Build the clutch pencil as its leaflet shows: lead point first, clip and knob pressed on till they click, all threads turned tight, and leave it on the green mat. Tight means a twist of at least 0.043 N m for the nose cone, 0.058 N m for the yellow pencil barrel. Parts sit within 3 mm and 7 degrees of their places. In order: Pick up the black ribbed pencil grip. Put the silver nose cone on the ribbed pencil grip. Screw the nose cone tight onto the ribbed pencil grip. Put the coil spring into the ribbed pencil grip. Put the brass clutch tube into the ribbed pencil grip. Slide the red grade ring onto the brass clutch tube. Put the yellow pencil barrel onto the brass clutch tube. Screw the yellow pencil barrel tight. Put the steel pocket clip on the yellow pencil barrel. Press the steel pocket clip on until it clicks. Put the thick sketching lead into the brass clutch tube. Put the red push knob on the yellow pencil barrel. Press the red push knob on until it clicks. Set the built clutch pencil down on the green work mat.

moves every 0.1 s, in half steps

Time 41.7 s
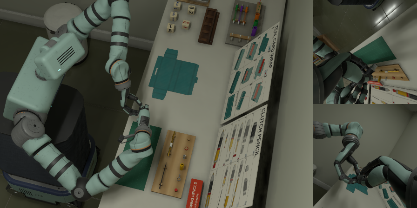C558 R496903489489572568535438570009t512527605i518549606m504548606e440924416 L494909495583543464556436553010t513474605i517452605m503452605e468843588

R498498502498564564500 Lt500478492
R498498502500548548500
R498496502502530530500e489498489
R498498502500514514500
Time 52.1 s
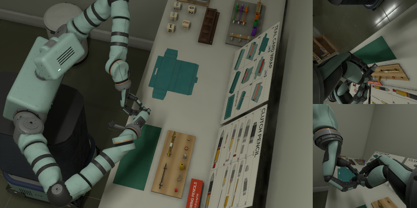C558 R495904490497569573575454547009t513526605i518548605m504546605e426892398 L494909495583543464556436553010t511474605i517452605m504452606e468843588

R498496502
Rt500504500i500498500m500499500
Rt499501500i500499500m500500501
Rt499499500i500501500m500501500
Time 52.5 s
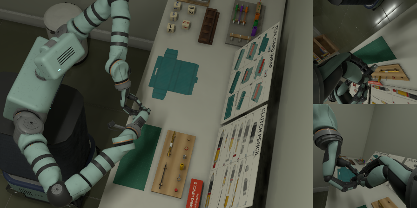C558 R495904490497569573575453547010t513525605i518549606m504546606e426892398 L494909495583542464556436553010t511474605i517452605m504452606e468843588

Rt500499500i500501500m500502500
Rt500498500i500502500m500503500 Lt503478492m500509495
Rt500498500i500503500m500504500
Rt500493499i500509500m500510500
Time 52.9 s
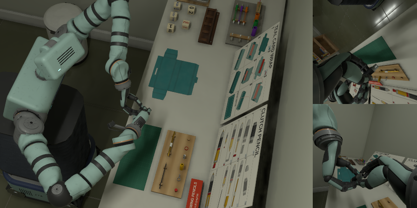C558 R495904490497569573575453547016t513522605i518551606m504550605e426892398 L494909495583542464556436553009t512474605i517452605m504452605e468843588

Rt500495500i500508500
Rt500499500
hold
Ri499500500
hold
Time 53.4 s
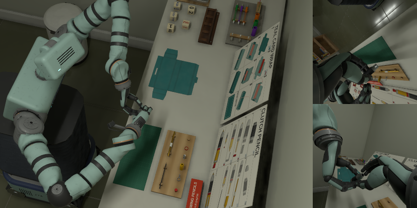C558 R495904490497569573575453547026t513520605i518558606m504558606e426892398 L494909495583542464556436553009t512474605i517452605m504452605e468843588

R498498502500496496500 Lt504478492
R498498502500486486500
R498496502500472470500
R500496502502452450500
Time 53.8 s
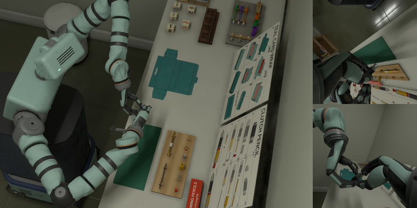C558 R495903490497569572557442558025t513520605i517558606m504558606e428898399 L494909495583542464556436553009t513474605i517452605m504453605e468843588

R500498502502436434500 Lm500507497
R500498502503428426500
R498498504503426422500
R497496506503424420500
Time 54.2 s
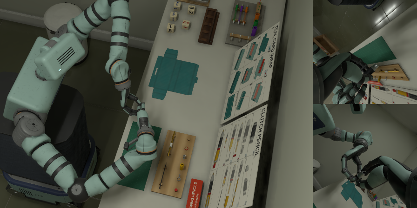C558 R495904490498569573483428568025t513520605i517558606m504558606e439911409 L494909495583542464556436553009t513474605i518452605m504453605e468843588

R497496506501424420500
R498496504501424422500
R496496504499424421500
R496496504499424419500
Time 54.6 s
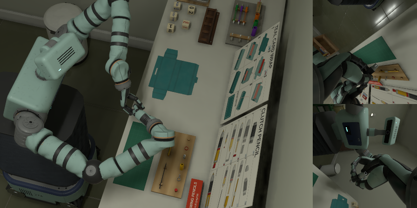C558 R495904490498568573415460535025t513520605i517558606m504558606e452901424 L494909495583542464556436553009t513474605i518452605m504453605e468843588

R496496502499424419500
R496494502499424421500
R496494502497426419500
R496494502499426419500
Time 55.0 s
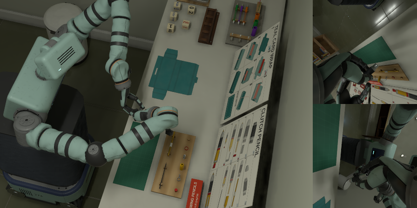C558 R495904490497568573404518480025t513520605i517558606m504558606e456883433 L494909495583542464556436553009t513474605i518452605m504453605e468843588

R496496500499424419500
R496498500499424419500
R496496500501426420500
R498496500501426420500
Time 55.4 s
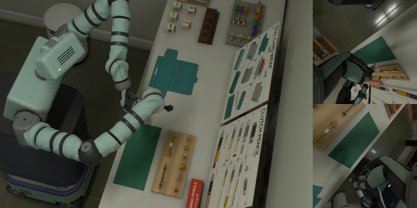C558 R495904490497568573456565437025t513520605i517558606m504558606e451874429 L494909495583542464556436553009t513474605i518452605m504453605e468843588

R498496500501426420500
R498496500501426422500
R498496500503426422500
R496496500503426422500
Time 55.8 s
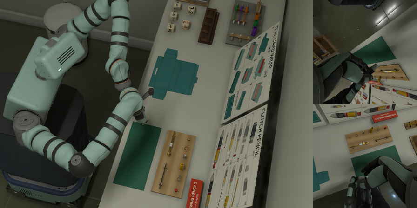C558 R495904490497569572538568437025t513520605i517558606m504558606e445875418 L494909495583542464556436553009t513474605i518452605m504453605e468843588

R496496500503426422500e463554439
R498498500505426422500
R500498498505428424500
R498498498504432428500
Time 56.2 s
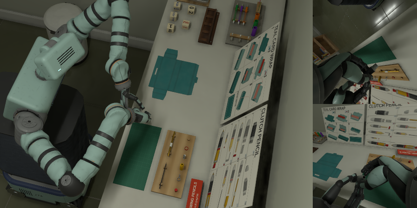C558 R495903490497569572594527478025t513520605i517558606m504558606e436887405 L494909495583542464556436553009t513474605i518452605m504453605e468843588

R498498500503444440500
R500498500503462460500
R500498500503478478500
R500498502503492490500
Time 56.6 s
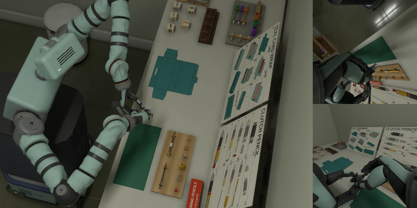C558 R495903490497569572600500503025t513520605i517558606m504558606e430895401 L494909495583542464556436553009t513474605i518452605m504453605e468843588

R500498502502498498500
hold
hold
hold
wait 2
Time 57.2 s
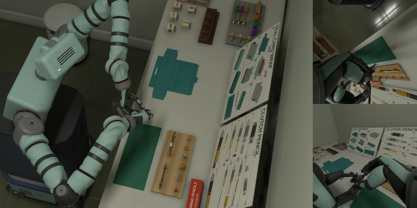C558 R495904490497569572600500504025t513520605i517558606m504558606e430896400 L494909495583542464556436553009t513474605i518452605m504453605e468843588

R491496505494516499500t500507500i500494500m500494500
R487494509488530501500
R489494507492522499500i500493500m500494500
Rt500506500i500493500m500494500
